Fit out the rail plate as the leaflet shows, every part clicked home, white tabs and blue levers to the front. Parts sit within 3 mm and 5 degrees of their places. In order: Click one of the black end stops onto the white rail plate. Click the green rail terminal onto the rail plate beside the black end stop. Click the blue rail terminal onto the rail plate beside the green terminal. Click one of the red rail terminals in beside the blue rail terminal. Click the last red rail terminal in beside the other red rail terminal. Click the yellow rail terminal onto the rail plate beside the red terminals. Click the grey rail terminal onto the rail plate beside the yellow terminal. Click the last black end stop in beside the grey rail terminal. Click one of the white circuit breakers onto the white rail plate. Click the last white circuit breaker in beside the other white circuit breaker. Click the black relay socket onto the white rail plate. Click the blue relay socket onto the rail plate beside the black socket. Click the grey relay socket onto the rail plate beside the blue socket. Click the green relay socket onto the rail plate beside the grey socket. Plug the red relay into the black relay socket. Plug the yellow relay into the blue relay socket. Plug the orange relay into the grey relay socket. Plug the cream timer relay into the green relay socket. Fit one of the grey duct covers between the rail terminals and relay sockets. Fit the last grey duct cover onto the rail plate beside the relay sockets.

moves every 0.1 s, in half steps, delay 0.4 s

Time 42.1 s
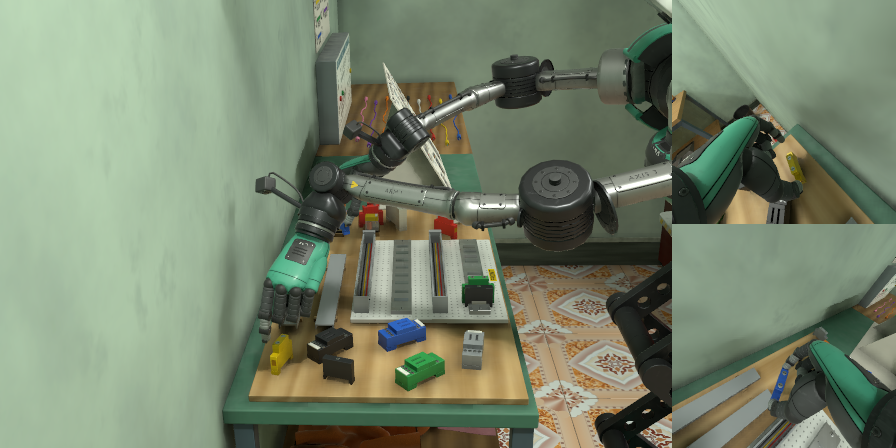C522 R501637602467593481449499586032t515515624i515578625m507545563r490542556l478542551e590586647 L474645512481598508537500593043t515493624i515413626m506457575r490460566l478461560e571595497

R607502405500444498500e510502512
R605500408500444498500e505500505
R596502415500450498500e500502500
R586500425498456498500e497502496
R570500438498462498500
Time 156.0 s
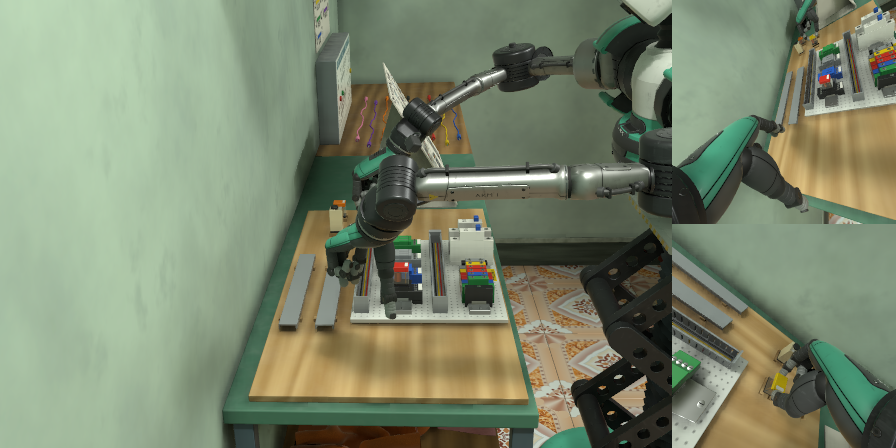C522 R515647635500600501400500508011t515528624i517564625m507544568r490540561l479540555e600588694 L508629501500600501547501412096t515512623i524396625m506394625r490460566l479461560e599575468

R520496356e438504408
R522500354t503520494m500501498r499501499l500501499e442504397
R523500358e452504391
R521500372e463504397
R519500393500498500500r500501499e475504409
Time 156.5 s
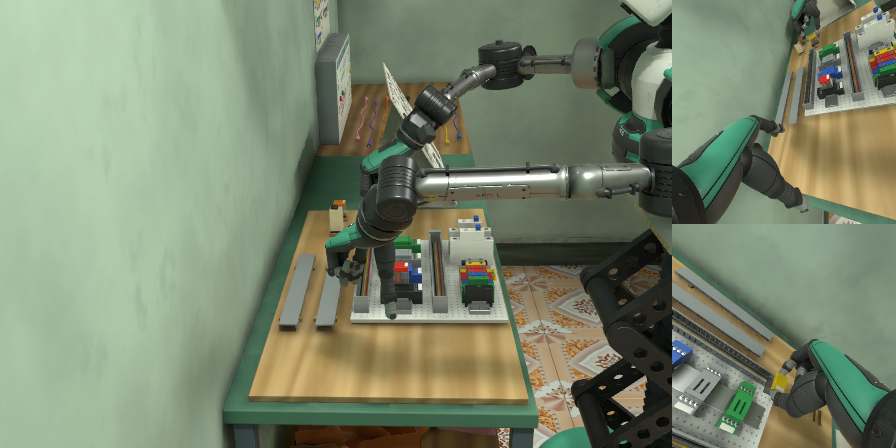C522 R518637611500600501400500508011t515528624i517564625m507544565r490541558l479540552e589584682 L508629501500600501547500412096t515512623i524396625m506394625r490460566l479461560e599575468

R513508426e486506435
R506512456
R503512481
R502504491
hold
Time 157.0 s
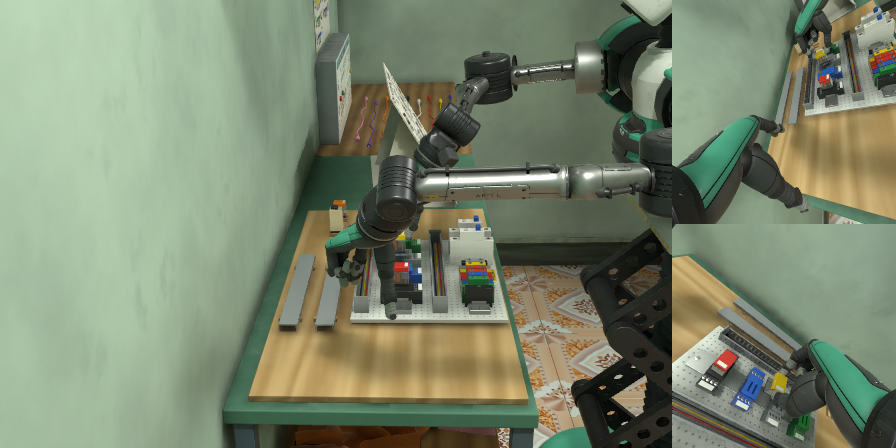C522 R524637575500600501400500507012t515528624i517564625m507545563r490542556l478541551e577585656 L508629501500600501547501412096t515512623i524396625m506394625r490460566l479461560e599575468

Rt504520494r500501499
hold
hold
hold
hold
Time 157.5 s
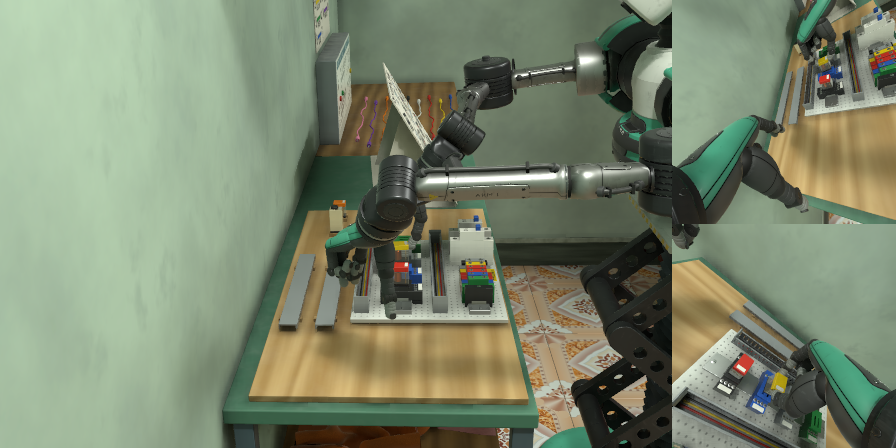C522 R525639570500600501400500507012t515528624i517564625m507545563r490542556l478541551e576587650 L508629501500600501547501412096t515512623i524396625m506394625r490460566l479461560e599575468

hold
R501502504502502502500
R501504506504504501500
R503504504
R500504500
R500506500
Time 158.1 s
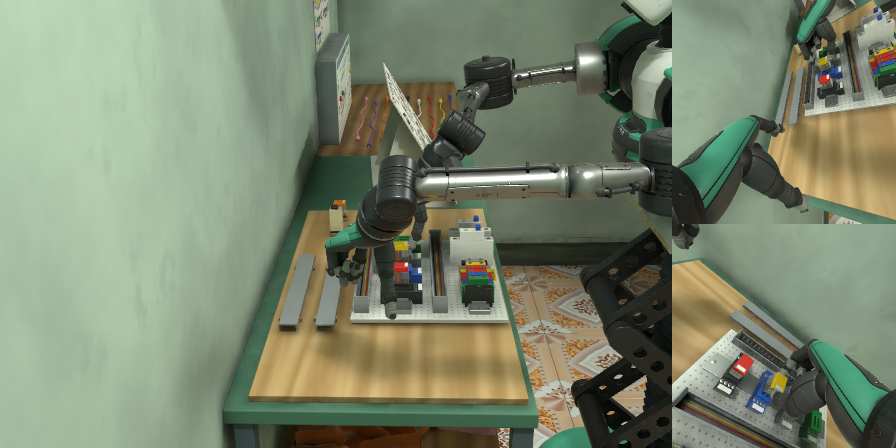C522 R525639571500600501400500507012t517527624i517564625m507545563r490543556l478541551e576587650 L508629501500600501547501412096t515512623i524396625m506394625r490460566l479461560e599575468

R500506500
R502508500
R502512500
R502518500
R500524502
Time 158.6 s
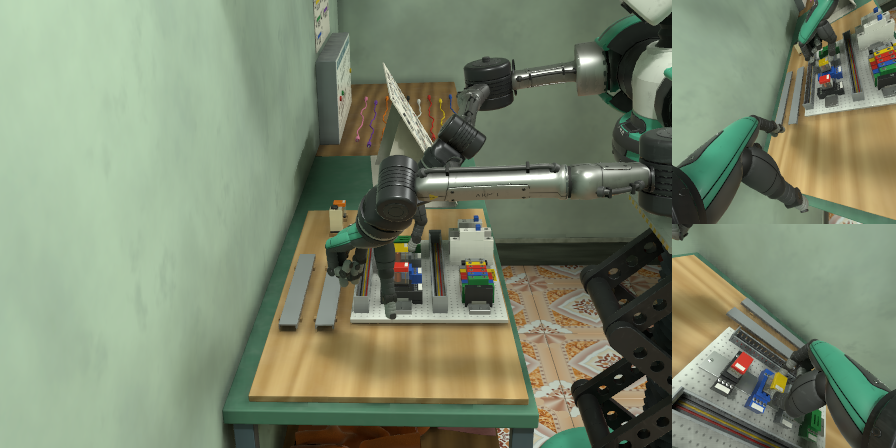C522 R525641571499600503400499509012t517527624i517564625m507545563r490543556l478541551e576587650 L508629501500600501547501412096t515512623i524396625m506394625r490460566l479461560e599575468

R500522502
hold
hold
R500508500t502516496i501485495
R500502500500500500500t501505499i500495499
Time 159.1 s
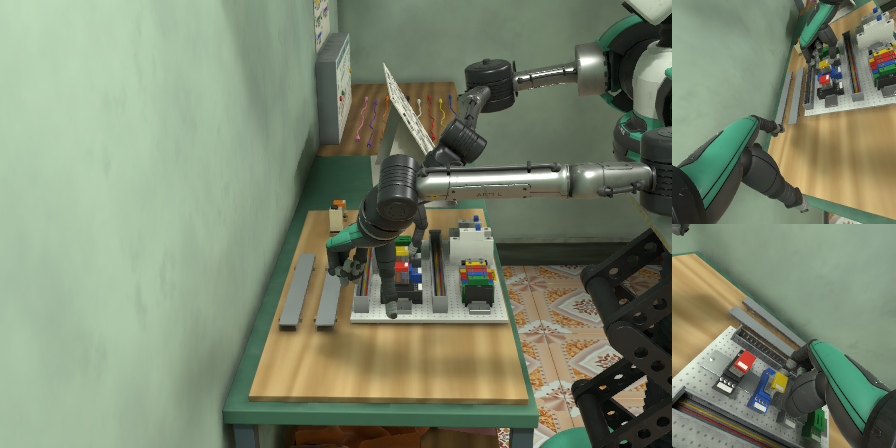C522 R525643571499600503400499509012t517528624i517563625m507545563r490543556l478541551e576588650 L508629501500600501547501412096t515512623i524396625m506394625r490460566l479461560e599575468

R500502500t500499500i500501500
R500500500t500499500
R500486500t500499500i500502500
R500472502t500498500i500502500
R498464511t500495500i500506500m500500502r500499501l500499501
R494468521502500500500t499495500i499506500m500499506r500499502l501498503e499478514
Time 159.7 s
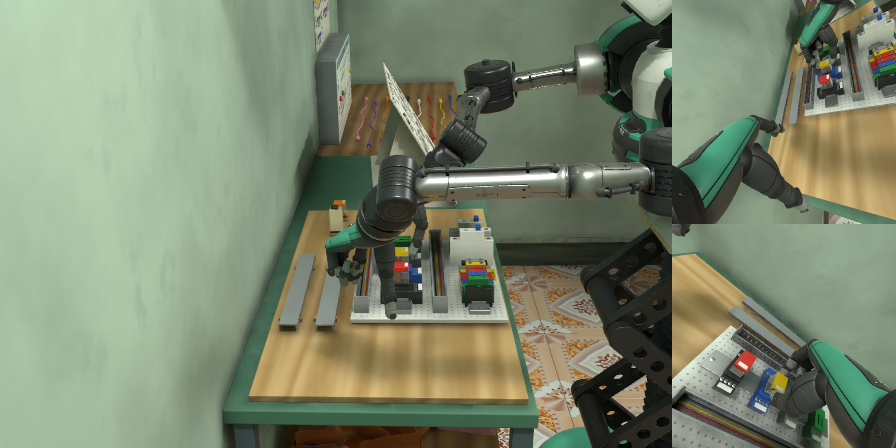C522 R525642571499600502400499509014t517526624i517565626m507545563r490543556l478541551e576588650 L508629501500600501547501412096t515512623i524396625m506394625r490460566l479461560e599575468

R488480543506500499500t499497500i499505500m500498507r500498506l501498505e501480526
R479492563508500499500m499499507r500499504l500499503e505486540
R471498589510500498500t499500500i499501500m499500506l500500502e512492555
R465500608514500497500r500498503l500500502e518490564
R462500625516500499500r500498503e523488571
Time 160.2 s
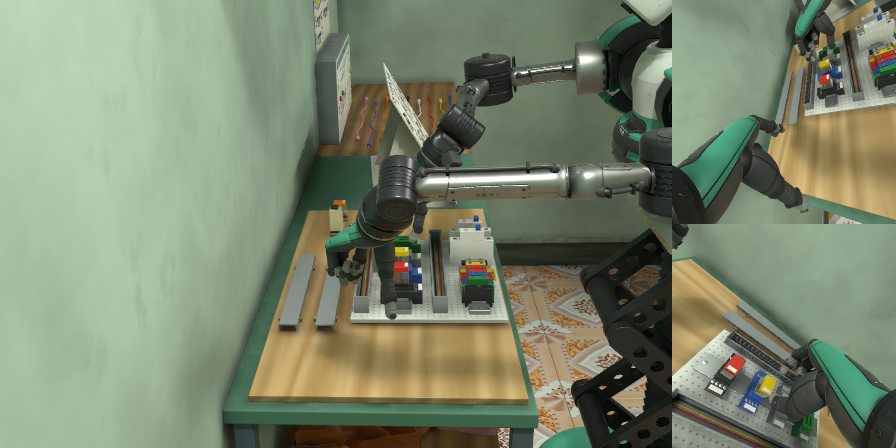C522 R524636574499600503400498509022t516521624i516571626m507544566r490542557l479540553e576585652 L508629501500600501547501412096t515512623i524396625m506394625r490460566l479461560e599575468

R459500633516500499500r500499503e527488570
R458498638516500497500m500500501r500500502l500500502e528490566
R457498640516500497500e529490560
R456500640518500499500r500501502e528492552
R458500638518500499500l501500501e526492544
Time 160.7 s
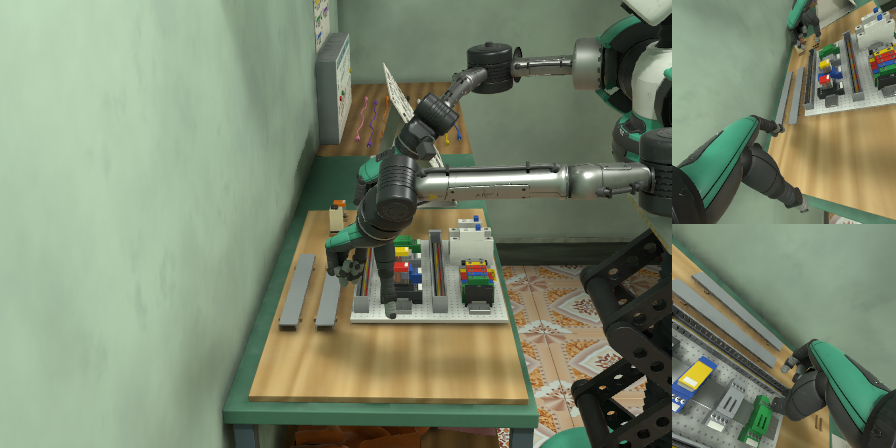C522 R517636597500599513400499509023t515520624i515573626m506543573r490539563l478539557e580582666 L508629501500600501547501412096t515512623i524396625m506394625r490460566l479461560e599575468

R461500629516500499500e525494538
R464502616514500499500e522498531
R469518597512500500500e516506519
R476538578510500498500e510512512
R483544554
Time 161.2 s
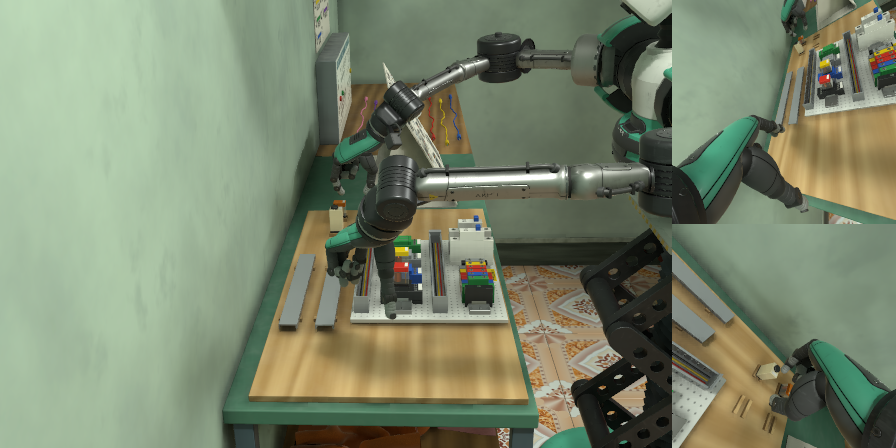C522 R504636637502596529400500508023t515521624i515573626m506543574r490540566l479539559e587580681 L508629501500600501547501412096t515512623i524396625m506394625r490460566l479461560e599575468

R492540532504500501500
R496522513
hold
hold
hold
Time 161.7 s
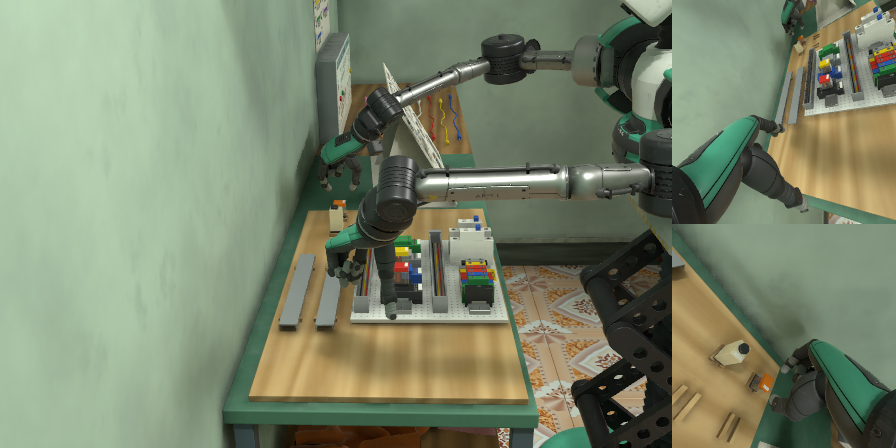C522 R498643658504593536400501508023t515521624i515573626m506543574r490540566l479539559e591582686 L508629501500600501547500412096t515512623i524396625m506394625r490460566l479461560e599575468

R500500500
hold
R500500500
hold
R500502500
R500514498
R498526498500498498500
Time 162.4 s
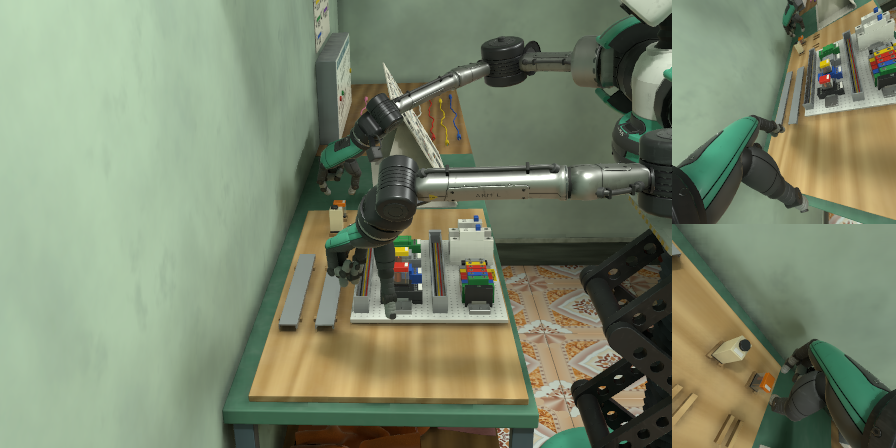C522 R498645659503593537400500508023t515521624i515573626m506543574r490540566l479539559e591583686 L508629501500600501547501412096t515512623i524396625m506394625r490460566l479461560e599575468

R500532498
R500528500t500503500i500497500
R500518500t500505500i500495500
R500510500i500494500
Rt500504500i500494500
Rt500504500i500494500
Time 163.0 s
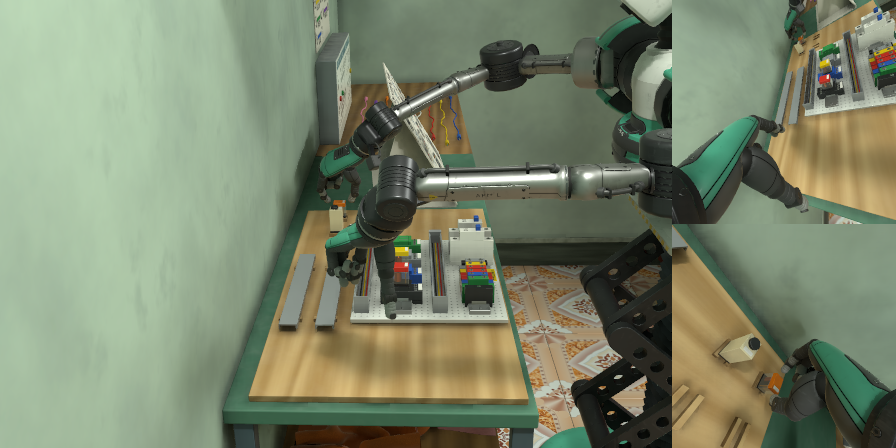C522 R497649659503593537400501507023t515521624i515573626m506543574r490540566l479539559e590585685 L508629501500600501547501412096t515512623i524396625m506394625r490460566l479461560e599575468

Ri500494500
Rt499500500i500498499
Rt500508498i501491497m500500499r500500499l500500499
Rt501517495i502484494m500500497r500500497l500500497
Rt502522493i503480493
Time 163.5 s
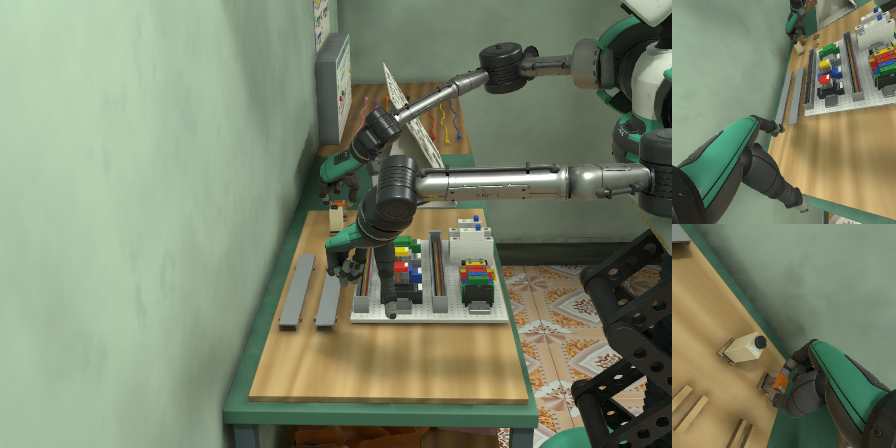C522 R497652659503593537400501507014t515526624i516566626m506543574r490540566l479539559e590586684 L508629501500600501547501412096t515512623i524396625m506394625r490460566l479461560e599575468

Rm500500497r500500497
R502496500i503480493m500500497r500500497l501501498
R502482500m500500497l501501498
R502464498m500500497r500500497l501501498
R504436491m500500497r500500497l500500498e501470504
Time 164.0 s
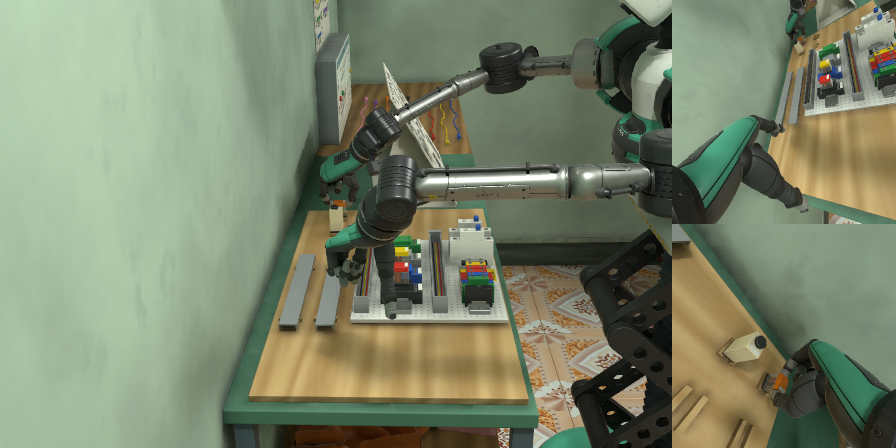C522 R497652659503593537400501507011t515527624i515564625m506543572r490540564l479539557e590586684 L508629501500600501547501412096t515512623i524396625m506394625r490460566l479461560e599575468

R508420478e501462504
R516424456m500500497r500501497l500500498
R529452434
R536474408m500500497l500501498
R543490389
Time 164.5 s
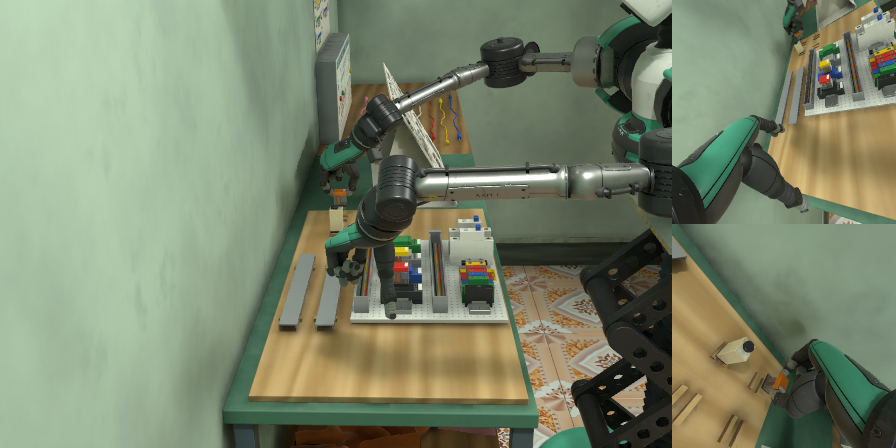C522 R498643657503593537400500507011t515528624i515564625m506544567r491540559l479540554e591583685 L508629501500600501547500412096t515512623i524396625m506394625r490460566l479461560e599575468

R548498375m500501498r499501499e466496447
R552500371e465494439
R553500368e462498428
R552500371m500501500r500502499l500501500e466504423
R550498373500500498500e468504416
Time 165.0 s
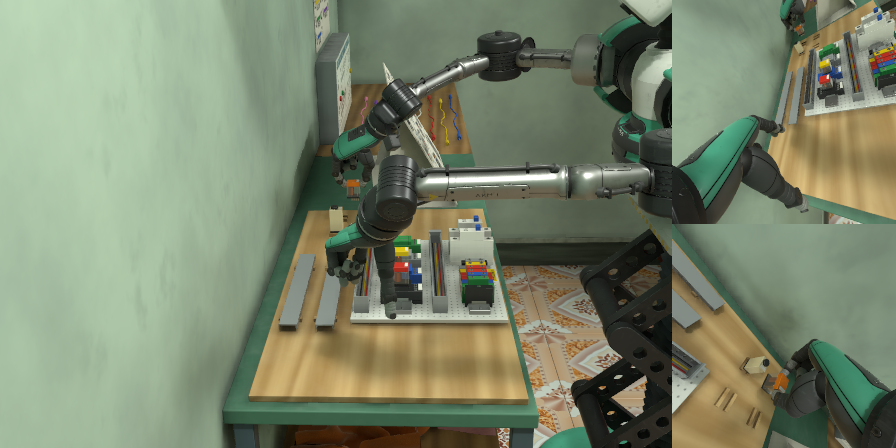C522 R506634636503593537400500507011t515528624i515564625m506544563r491541557l479541551e587579681 L508629501500600501547500412096t515512623i524396625m506394625r490460566l479461560e599575468

R547500380e474504415
R542506397e480508422
R534512419e489510439
R523522447e494514458
R511524470e497512474
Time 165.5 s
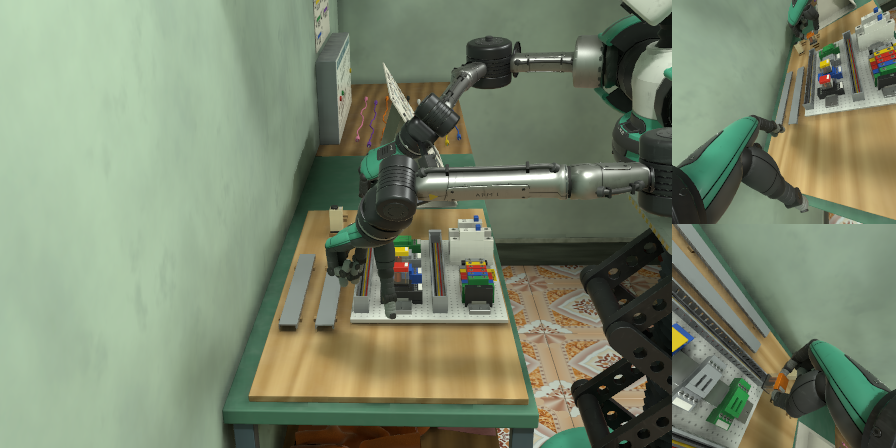C522 R519634602503593537400501507012t515528624i515564625m506545562r490543556l478542551e579579663 L508629501500600501547501412096t515512623i524396625m506394625r490460566l479461560e599575468

R506520487
R503510495
R502502498
hold
hold
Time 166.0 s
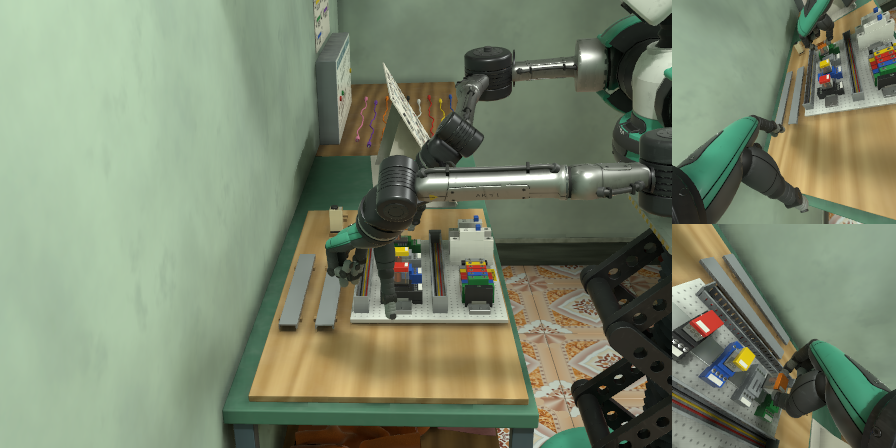C522 R526638587504593538400501508012t515528624i515564625m506545562r490543556l478542551e575581648 L508629501500600501547501412096t515512623i524396625m506394625r490460566l479461560e599575468

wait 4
R502502500
R502506498502502500500
R502508498
R500508500502500500500
R500506502
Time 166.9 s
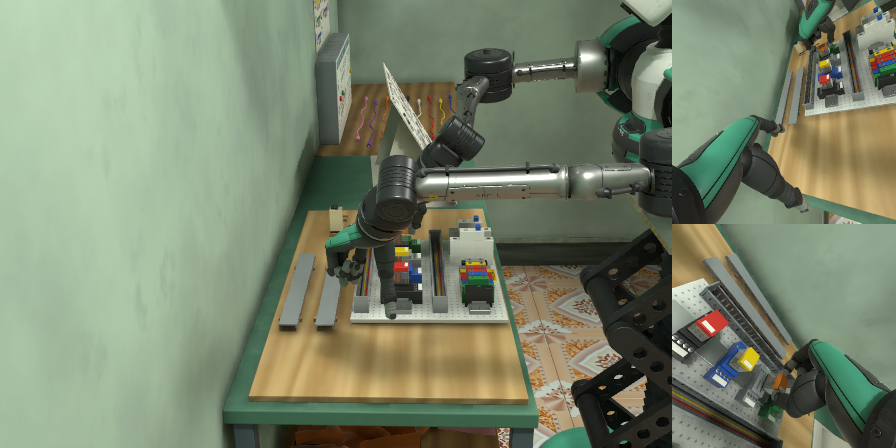C522 R526639586504593537400501507012t515528624i515564625m506545562r490543556l478542551e575582648 L508629501500600501547501412096t515512623i524396625m506394625r490460566l479461560e599575468

R500506500
R500508500
R502512500
R502516500
R502522502
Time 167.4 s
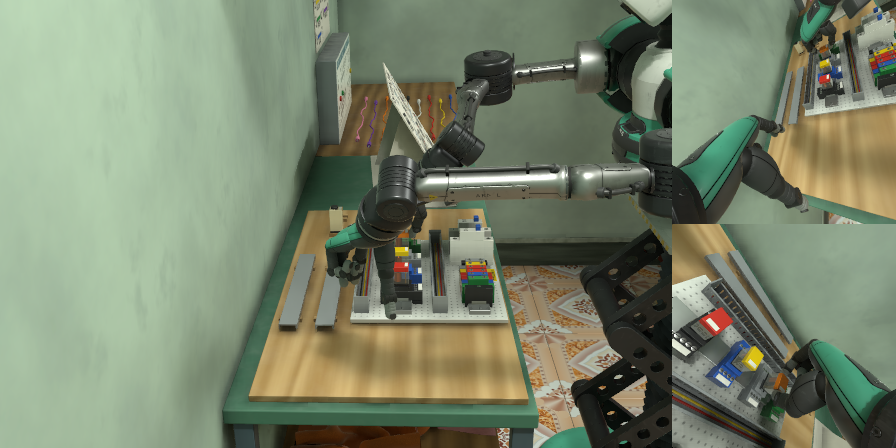C522 R526641586504592539400501508012t515528624i515564625m506545562r490543556l478542551e575583647 L508629501500600501547501412096t515512623i524396625m506394625r490460566l479461560e599575468

hold
hold
R500512502
hold
R500510502500502500500t505520494
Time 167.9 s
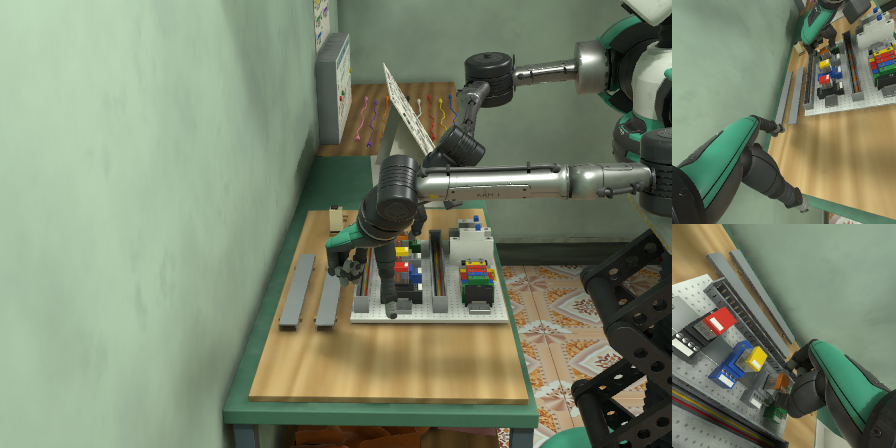C522 R526642586504592538400501508011t513528624i515564625m506545563r490543556l478542551e575584646 L508629501500600501547501412096t515512623i524396625m506394625r490460566l479461560e599575468

R500504502500512500500
R500500502500522498500
R500500502500518498500
hold
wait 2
R500500500
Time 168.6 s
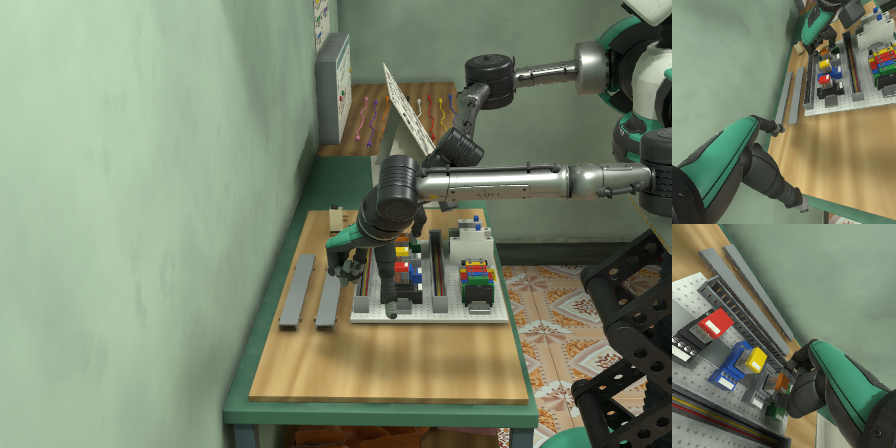C522 R526643586507592538401501515012t513528624i515564625m506545563r490543556l478542551e575585644 L508629501500600501547501412096t515512623i524396625m506394625r490460566l479461560e599575468

hold
Rt505521494
hold
Rt503516496i502485496
Rt501505499i501495499
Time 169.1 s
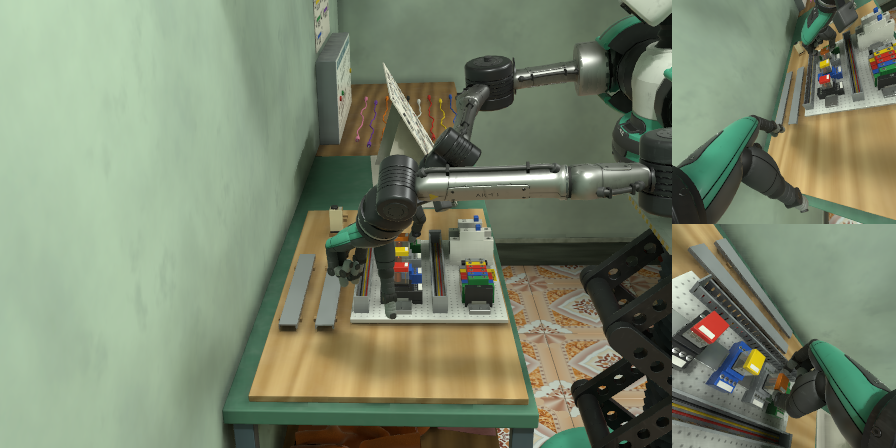C522 R526643586508592538402501519012t514528624i515564625m506545563r490543556l478542551e575585644 L508629501500600501547501412096t515512623i524396625m506394625r490460566l479461560e599575468

Rt499499500i500501500
Rt500499500i500501500
R500498502t500498500i500502500
R500484502t500498500i500502500
R498468502t500494500i500506500m500499502r500499501l500499501
R492460512498500500500t501495500i500506500m500499505r500499502l500500503
R483464530494498501500m500500506r500498506l500499504e503478536
R468476559488496502500t501499500m500500506r500499504l501498506e509482570
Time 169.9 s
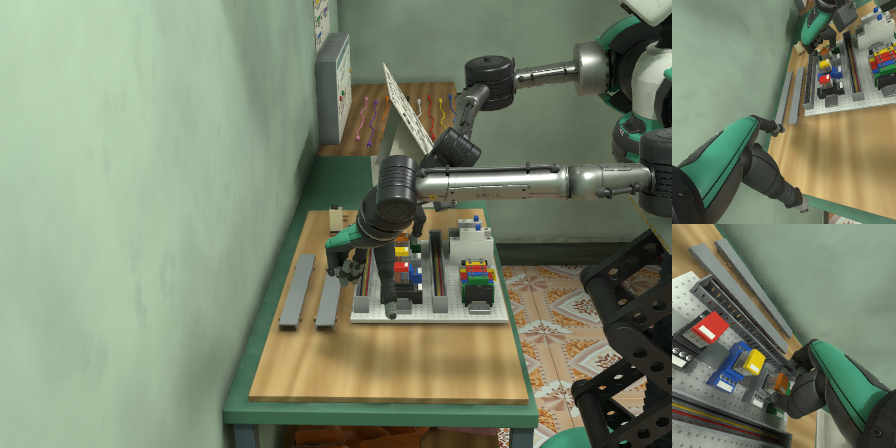C522 R526643586508592538402501519016t514525624i515567625m506545563r490543556l478542551e575585644 L508629501500600501547501412096t515512623i524396625m506394625r490460566l479461560e599575468

R453490586482494503500m500500506r500499507e518494596
R441500610476494504500m500499505r500499505l500499502e526504611
R433500624474494505500m500500502r500499504l500500502e540506617
R430498629472494505500m500500502e546508607
R430498629472494505500m500500501e549510593
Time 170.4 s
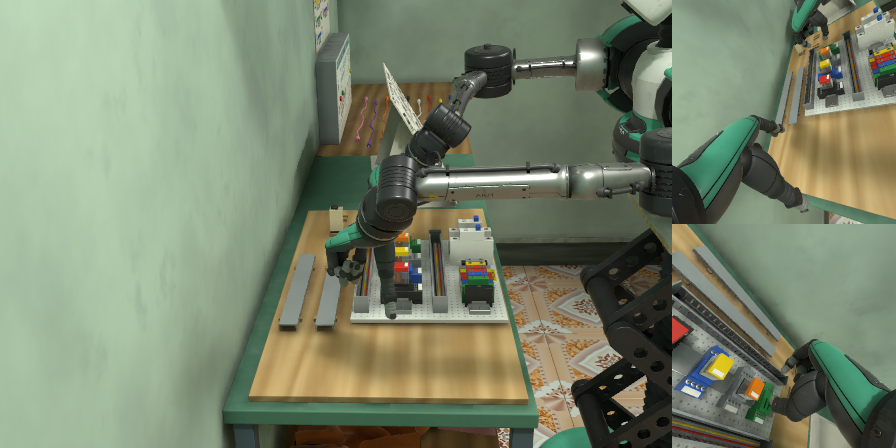C522 R521635594506594533401501517023t515520624i515573625m506544570r490541561l478540556e576581651 L508629501500600501547501412096t515512623i524396625m506394625r490460566l479461560e599575468

R436504617474494505500
R443514602478494504500l501499501
R458526573484494503500
R474530545490496502500
R489520520
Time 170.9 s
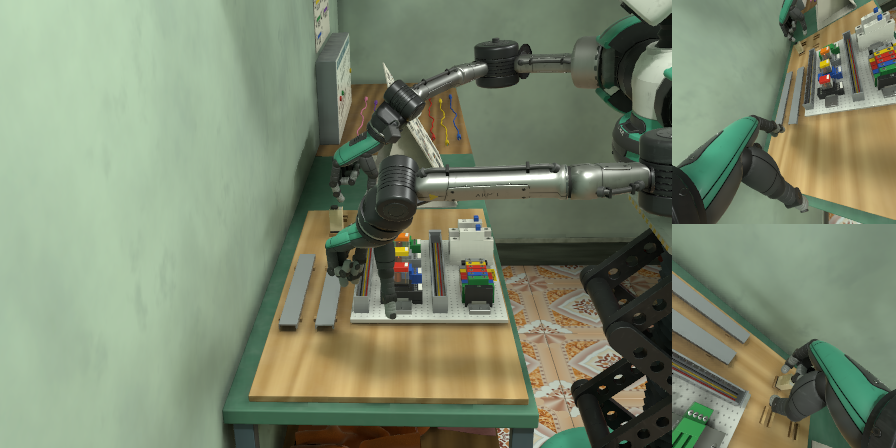C522 R504635625502599510401501511023t515520624i515573625m506544574r490540566l478540559e586582678 L508629501500600501547501412096t515512623i524396625m506394625r490460566l479461560e599575468

R497508507
hold
hold
hold
hold
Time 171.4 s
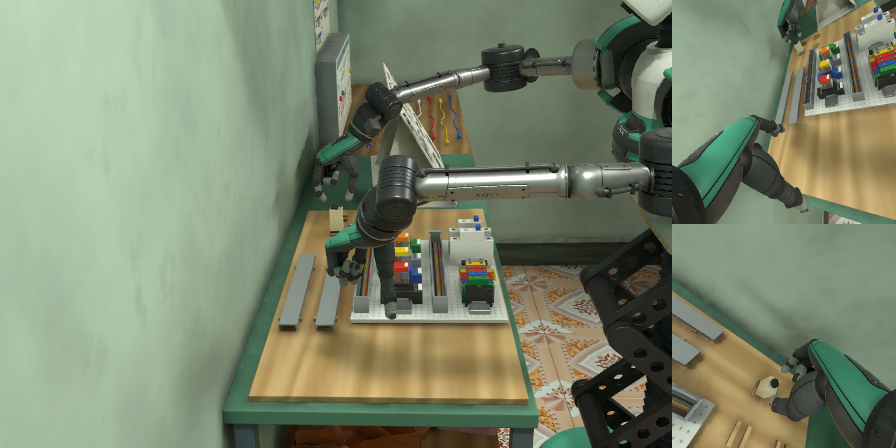C522 R496641638500600500400500508023t515520624i515573625m506544574r490540566l479539560e591587685 L508629501500600501547501412096t515512623i524396625m506394625r490460566l479461560e599575468

R500514498 L496502509498496500500t500493501i500503501m500503500
R500528498 L492506522498492500500t500488501i500509500m500509500
R500536500 L482514544500484500500t500485501i500512500m500512500
R500532500t500502500i500497500 L473520564500474500500t500488500i500510499m500512500
R500522500t500505500i500495500 L463528588500464500500t500488500i500510500m500512500
R500512500i500495500 L454532606500456500500t500486500i500512500m500512500
Rt500504500i500495500 L449540619500450500500t500492500i500513500m500512500e442484549
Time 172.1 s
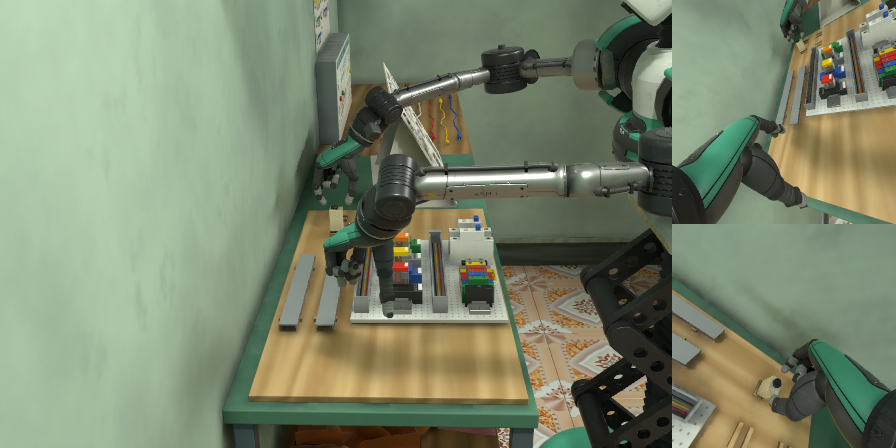C522 R496643638500600500400500508023t515520624i515573625m506544574r490540566l479539560e591588685 L507630503500600500549500413092t515505624i524400626m506397625r490460566l479461560e599575469

Rt500503500i500495500e498494500 L445544624498448502500t500495500i500510500m500512500
Rt500503500i500495500 L446546626498446502500t500497500i500505500m500505500
Rt500504500i500494500 L446544626500446502500m500504500
Rt500504499i500495498 L447540622500448502500t500501500m501500500
Rt501512497i502488496m500500498r500501498l500501498 L450536615499452504500t500496500i500504500m500504500r500500499l500500499
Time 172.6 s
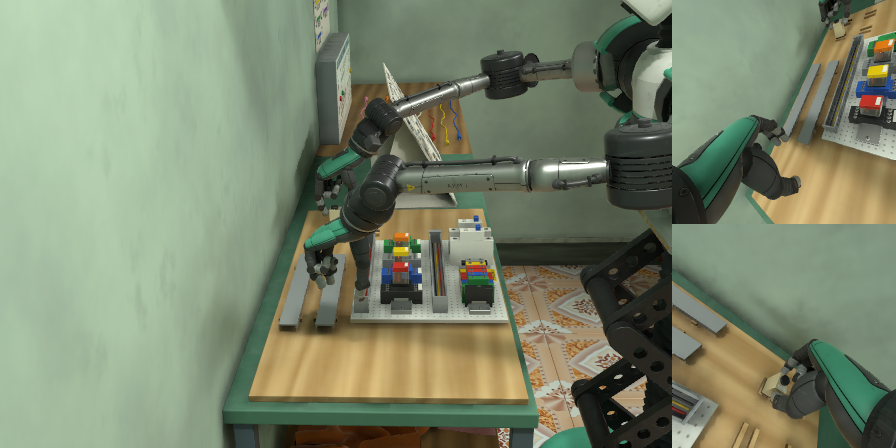C522 R496648638500600500400500508016t515525624i515568626m506544574r490540566l479539560e591590684 L497638526501600500575499434053t515486624i524419625m506417625r490460566l479461560e589574476

Rt502520494i503481493m500500497r500500497l500500497 L457528599499458504500t500499500i500501500m500501500r500501500l500501500e450508617
Rt502521493i503481493l501500497 L464522580498466502500t500493499i500503499m500503499r500500499l500500499
R502498500t502521493i503480493m500500497r500500497l501500497 L475514553498476502500t499500500i500498500m500499500r500500501l500500501
Rm500500497r500500497 L486508533500484502500
Rm500500497l500500498 L493502516
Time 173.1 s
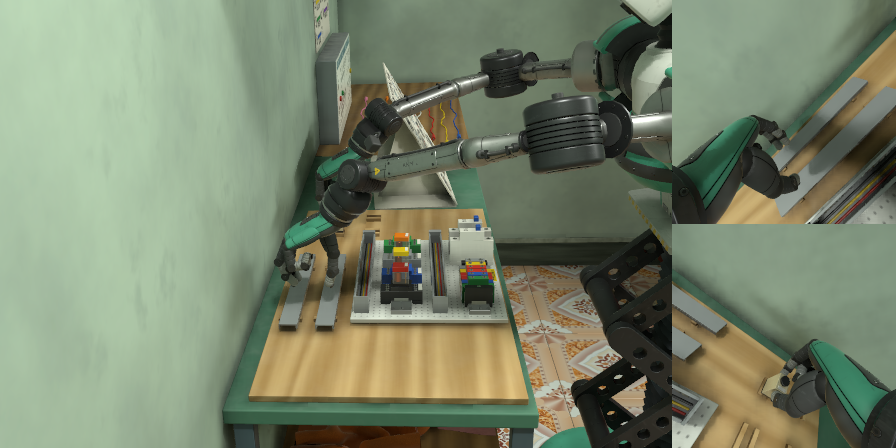C522 R496648638500600500400500508013t515526624i515564625m506544574r490540565l479539559e591589684 L484649558501600500596499473044t515484624i524425625m507424625r490460566l479461560e571572502

Rm500500497r500500497l500500498 Lt500501500
Ll500500499
Rt501520494m500500497r500501497l500501498
R500496500
R504482497m500500497l500501498
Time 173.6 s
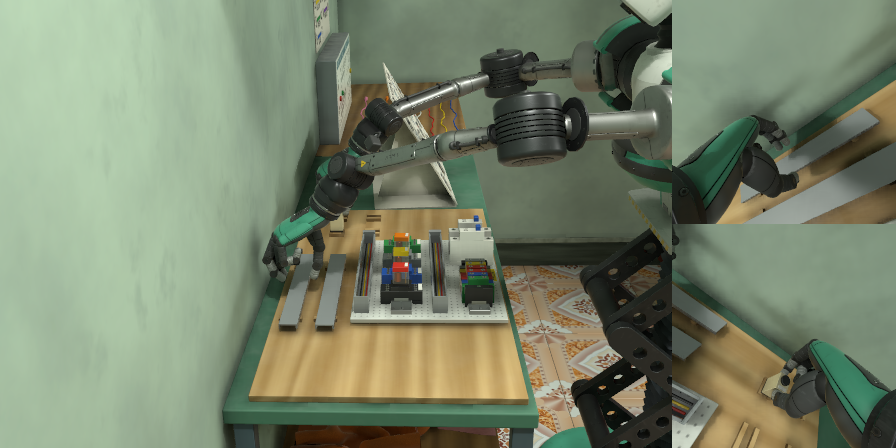C522 R496648638500600500400500508011t515528624i515564625m507544569r491540561l479539555e591589684 L479653571500600500600500491042t515481624i524425625m506424625r490460566l479461560e566575519

R509464492r499501499
R522440476
R539428456m500501499r499501499l500501499
R559442432
R576466417500500498500e498484498
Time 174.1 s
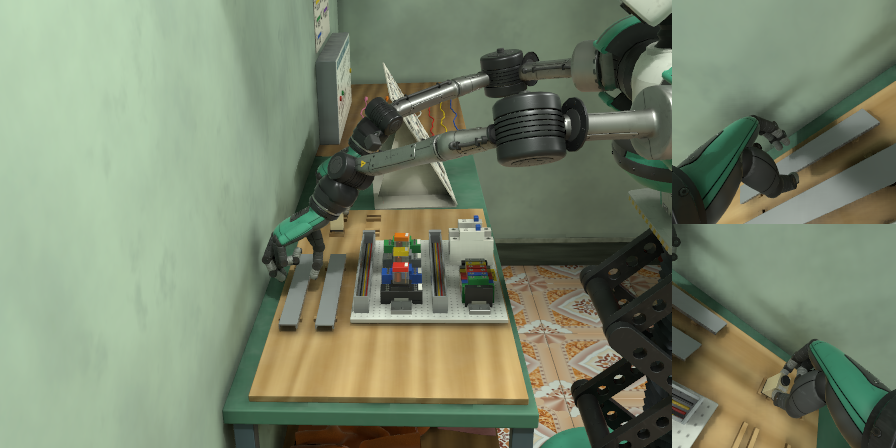C522 R496647638500600500400500508011t515528624i515564625m507544565r491541557l479540552e591589684 L478653571500600500600500491042t515482624i524424625m506424625r490460566l478461559e566575519

R583486408r500502499e492490491
R583494408e487496484
R580502412e481502475
R569500422e481502475
R550506442e486504478
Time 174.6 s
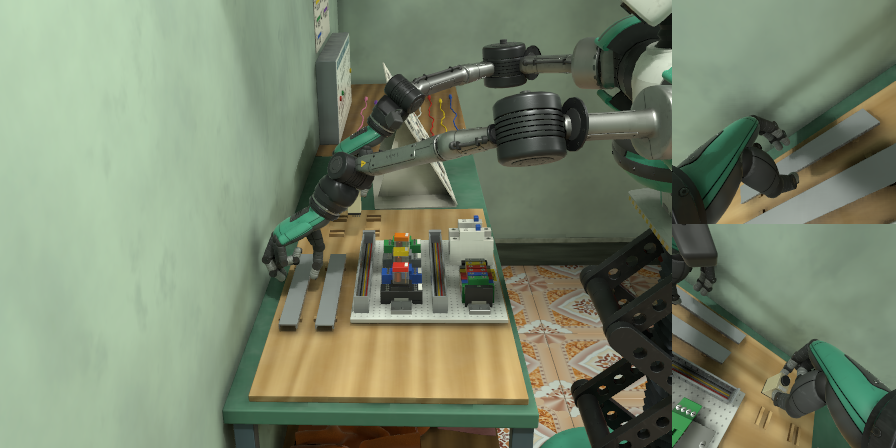C522 R507634625500600500400500508012t515528624i515564625m507545563r490542556l478541551e591584686 L479653571500600500600500491042t515482624i524424625m506424625r490460566l478461559e566575519

R532512466
R516510485
R507508493
hold
hold
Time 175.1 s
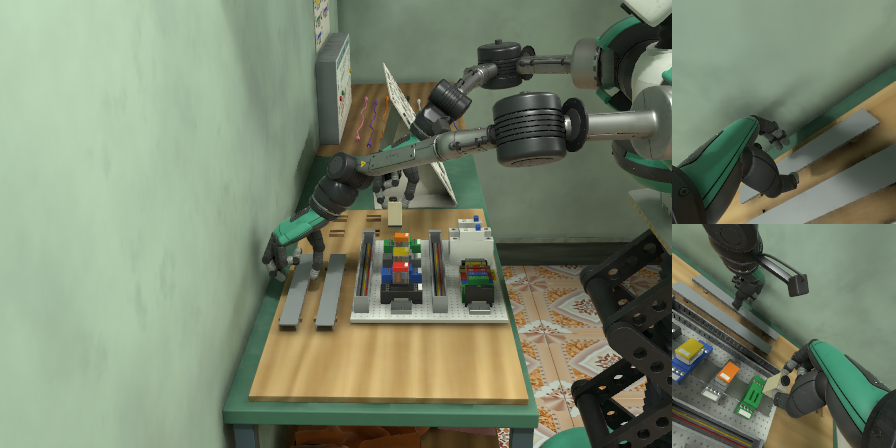C522 R525634605500600500400500508012t515528624i515564625m507545563r490543556l478541551e588584681 L479653571500600500600500491042t515482624i524424625m506424625r490460566l478461559e566575519

hold
hold
hold
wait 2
R502502500 L500512500
R502504500502502502500 L500524500
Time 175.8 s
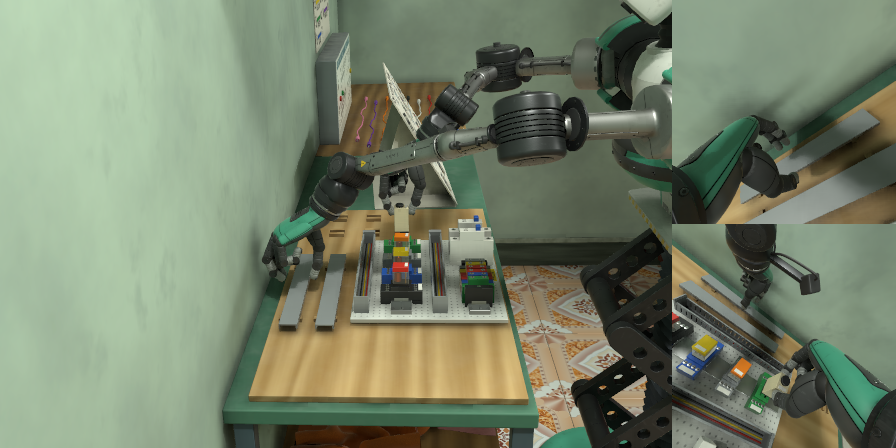C522 R527635603501600500400501508012t515528624i515564625m507545563r490543556l478541551e587585680 L479653571500600500600500491042t515482624i524424625m506424625r490460566l478461559e566575519

R502508502 L500530500
R502508500 L500526500t500497500i500502500m500503500
R502508500 L500518500t500495500i500505500m500505500
R500506500 L500508500498500500500
R500506500 L500502500t500496500i500505500m500505500
R500512500 Lt500496500i500505500m500505500
R500518500 Lt500496500i500505500m500505500
